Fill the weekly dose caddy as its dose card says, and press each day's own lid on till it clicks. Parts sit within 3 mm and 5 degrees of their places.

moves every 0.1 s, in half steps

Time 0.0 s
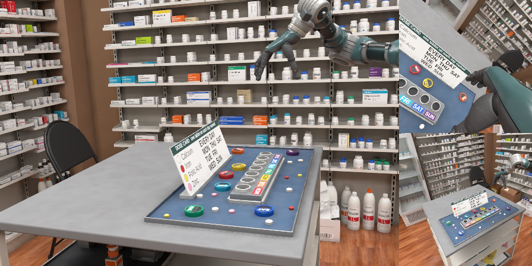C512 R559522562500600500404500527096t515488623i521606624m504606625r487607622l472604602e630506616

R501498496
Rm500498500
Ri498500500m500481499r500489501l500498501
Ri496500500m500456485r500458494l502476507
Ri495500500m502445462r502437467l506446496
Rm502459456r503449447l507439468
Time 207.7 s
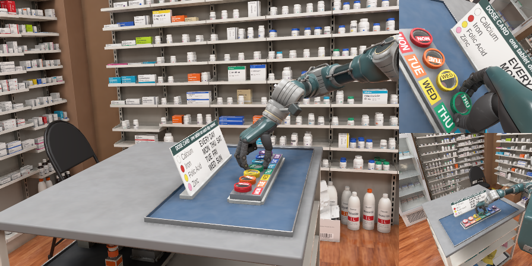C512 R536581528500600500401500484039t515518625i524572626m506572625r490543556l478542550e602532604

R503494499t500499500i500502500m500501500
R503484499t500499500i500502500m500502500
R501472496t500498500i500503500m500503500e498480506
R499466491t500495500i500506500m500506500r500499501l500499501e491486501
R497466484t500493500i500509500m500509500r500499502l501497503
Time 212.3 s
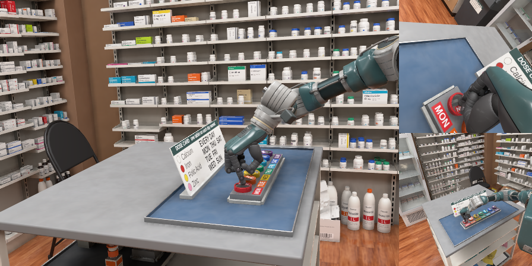C512 R524579490499600499402498480000t521544581i518545623m506544574r490540566l478538560e572547574

R506538500
R508534501
R508510501i499505502
R511486504
R517478525i498506502
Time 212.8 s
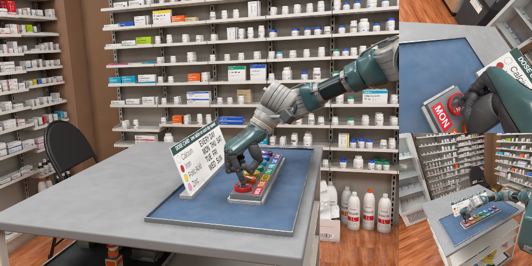C512 R524579490499600499402499480000t521543581i518545624m506544574r490540566l478538560e572547574

R521474548i499504501
R527490561i500501500
R525506555i500499500e542480555
R516520533i500501501
R505528510
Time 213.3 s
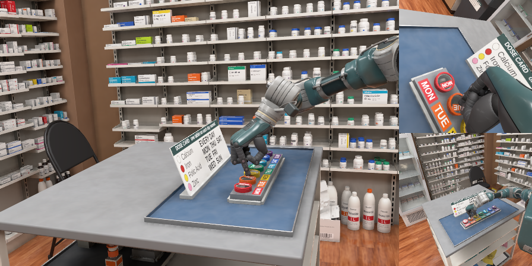C512 R528577503500600500402500480000t521544581i517547624m506544574r490540566l478538560e580543586

R501534498
R503538497
R507538498i499502501
R510532497t500501500i499506502
R510510497i499507502
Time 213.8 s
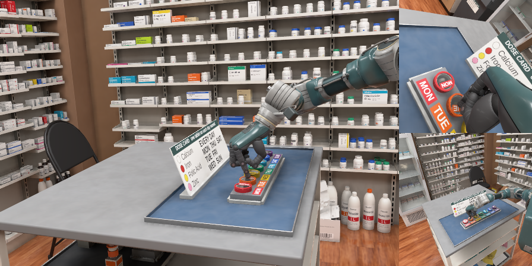C512 R527580503497600499402497481000t521543581i518542623m506544574r490540566l478538560e581544586

R512486502
R515478522i499504502
R520474545i500500501
R526490558i500497499
R525506555i500499500
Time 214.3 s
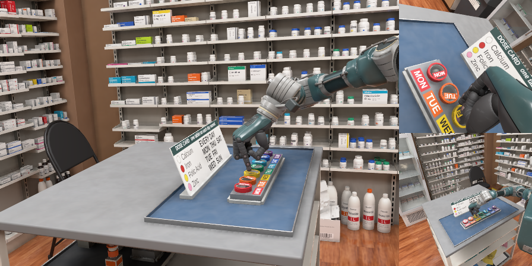C512 R531576511500600500402500480000t521544580i517547624m506544574r490540566l478538560e587540593

R515522535
R507528511i500502501
R501534498
R503538497
R505536498i499505502
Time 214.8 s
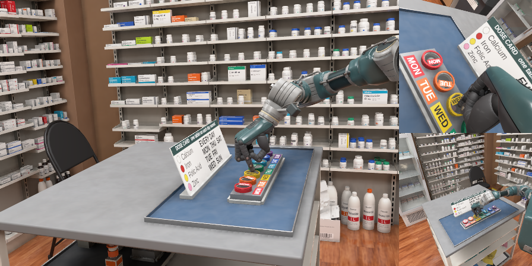C512 R532580516498600499402497480000t521544580i518542622m506544574r490540566l478538560e592539597

R510532497i499506502
R510510497
R510486501i498509503e500484506
R514476522i498509503
R520474545i499504501
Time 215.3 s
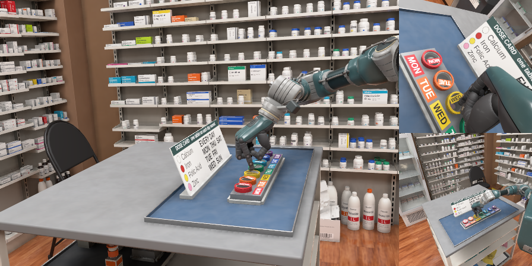C512 R533578517500600500402500480000t521544581i517549625m506544574r490540566l478538560e593536598

R526490558i500501500
R525506555i500497499
R513520534i500497499
R507528511
R501534498i500499500
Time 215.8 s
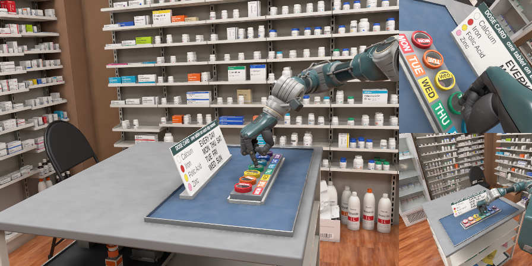C512 R537579529499600500402499480000t521544580i517546624m506544574r490540566l478538560e604529606

R503538497i500502501
R507536498i500501501
R511532500i499505502
R511510498i499506502
R511486498i499507503
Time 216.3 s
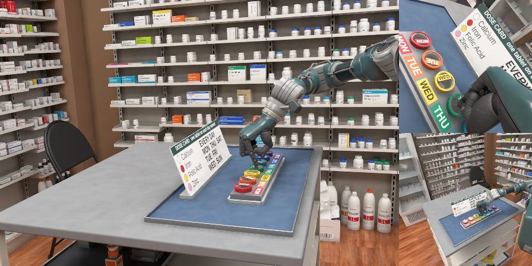C512 R536580528499600499402499480000t521544580i518544623m506544574r490540566l478538560e604529606

R505482498i499506502
hold
Ri500502501
Ri500501500
R504498501
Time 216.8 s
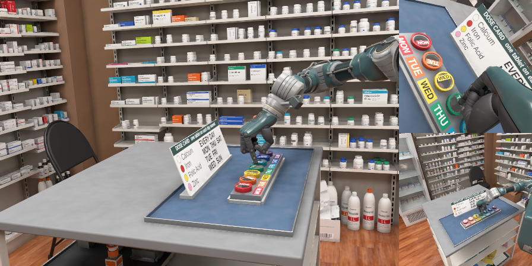C512 R537577528500600500402500480000t521544580i517548625m506544574r490540566l478538560e604529606

R511492523
R520488545
R526494560
R522508557i500499500
R515522535
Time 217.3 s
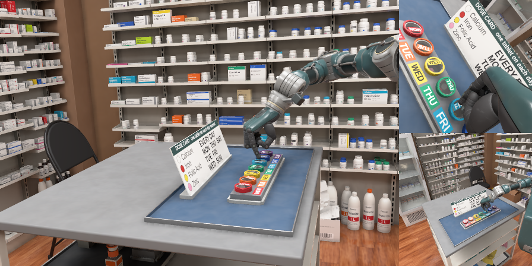C512 R541577540500600500402500480000t521544580i517549625m506544574r490540566l478538560e615519611

R505528510
R501532498
R503538499
R507538498i499505502
R511532500i499506502
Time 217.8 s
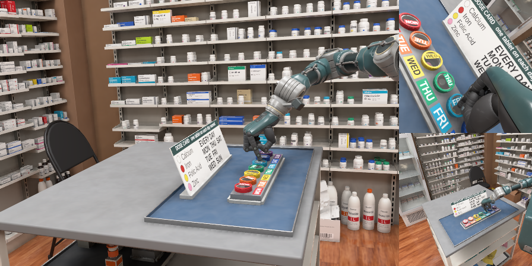C512 R540580541497600499402497480000t521544580i518541622m506544574r490540566l478538560e616518611

R511510500
R509486503
R513476524i499506502
R519474543i499504501
R525490555i500502501
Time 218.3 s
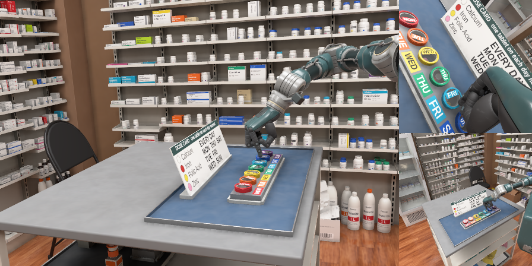C512 R543577546500600500402500480000t521544580i517547624m506544574r490540566l478538560e621512612

R525506555
R515522535
R506528513
R501532498
R503538497
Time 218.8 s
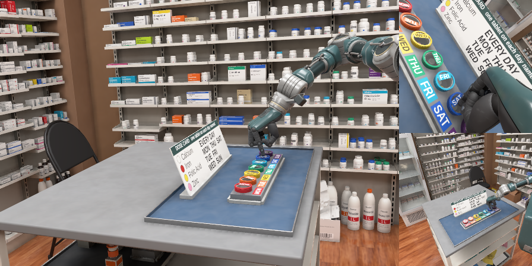C512 R545580554498600499402498480000t521544580i518544623m506544574r490540566l478538560e627505613

R507540498i499504501
R509532499
R511510500i498508503
R511486504i498509503
R515476524
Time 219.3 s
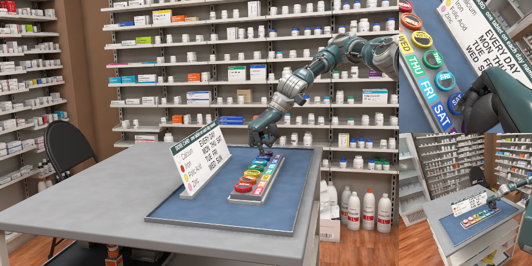C512 R546579554500600499402500480000t521544580i517549625m506544574r490540566l478538560e628504613

R518476545i499502501e544456494
R525492555i500501500e551454495
R524508553i500499500e537460492
R515520535e517478495
R506528513
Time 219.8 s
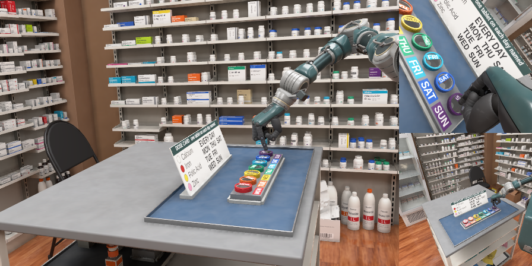C512 R550579567500600500402500480000t521544580i517548625m506544574r490540566l478538560e637495612

R500532500
R503538499
R507540498
R509532499
R511510500
